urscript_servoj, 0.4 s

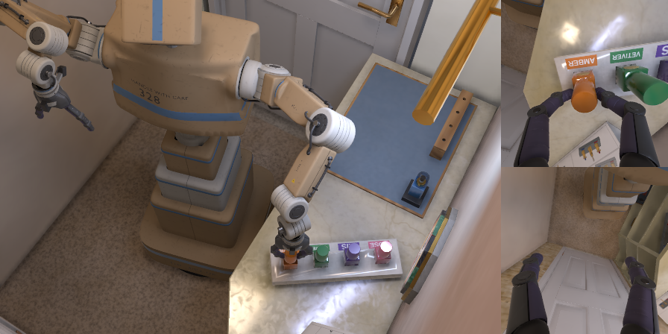R joints 159 28 -112 112 -84 59 75, 282 -226 1210, 0 0 -100, 0 100 0, 126, tips 0 -74 146, 0 74 147. L joints -47 136 21 99 -49 23 60, 388 440 941, 0 0 -100, -24 97 0, 28, tips 0 23 145, 0 -22 146. Torso joints 507. Base. Camera 976 529 2571, -45 -15 -88, -28 96 -2
servoj([2.7674, 0.4851, -1.9475, 1.9464, -1.4589, 1.0245, 1.3115]) # right
rq_move(0) # right
set_thumb([0.000, -0.074, 0.146]) # right
set_index([0.000, 0.074, 0.147]) # right
servoj([-0.8238, 2.3795, 0.3711, 1.7263, -0.8620, 0.3999, 1.0447]) # left
rq_move(198) # left
set_thumb([0.000, 0.023, 0.145]) # left
set_index([0.000, -0.022, 0.146]) # left
set_torso([0.507])
set_base([0.000, 0.000, 0.0000])

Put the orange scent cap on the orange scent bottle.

servoj([2.7708, 0.4835, -1.9481, 1.9436, -1.4615, 1.0277, 1.3080]) # right
servoj([-0.6439, 2.3738, 0.3837, 1.7873, -0.9941, 0.4895, 1.0345]) # left
rq_move(145) # left
set_thumb([0.000, 0.042, 0.146]) # left
set_index([0.000, -0.041, 0.146]) # left
set_torso([0.506])
set_base([0.000, 0.000, -0.0001])
